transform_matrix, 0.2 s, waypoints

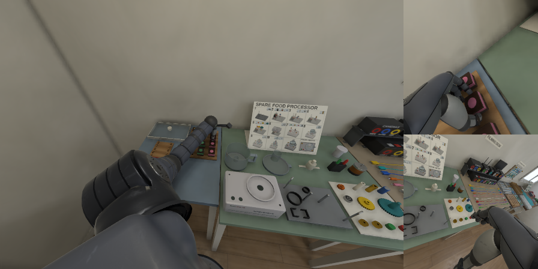R 542 -155 352, 0 0 -100, 100 0 0, 96, tips 15 -12 123, 21 106 124, 4 106 125, -13 107 122, -28 104 102. L 561 575 40, 0 0 -100, -69 -72 0, 27, tips 15 -18 124, 15 -76 126, 6 -43 74, -10 -40 66, -22 -39 59. Base. Head 54 41. Camera 100 68 660, 44 61 -66, 81 -59 0
right matrix: 0.000 1.000 -0.001 0.542 1.000 0.000 0.000 -0.155 0.000 -0.001 -1.000 0.352; gripper: 0.096; thumb: 0.015 -0.012 0.123; index: 0.021 0.106 0.124; middle: 0.004 0.106 0.125; ring: -0.013 0.107 0.122; little: -0.028 0.104 0.102
left matrix: 0.722 -0.692 0.002 0.561 -0.692 -0.722 -0.001 0.575 0.002 -0.001 -1.000 0.040; gripper: 0.027; thumb: 0.015 -0.018 0.124; index: 0.015 -0.076 0.126; middle: 0.006 -0.043 0.074; ring: -0.010 -0.040 0.066; little: -0.022 -0.039 0.059
base: 0.000 0.000 0.000
head: 0.946 0.722

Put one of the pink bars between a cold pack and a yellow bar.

right matrix: 0.000 1.000 0.000 0.542 1.000 0.000 0.000 -0.155 0.000 0.000 -1.000 0.352
left matrix: 0.722 -0.692 0.003 0.561 -0.692 -0.722 0.000 0.575 0.002 -0.002 -1.000 0.041; gripper: 0.022; thumb: 0.015 -0.023 0.124; index: 0.015 -0.071 0.126
head: 0.945 0.722
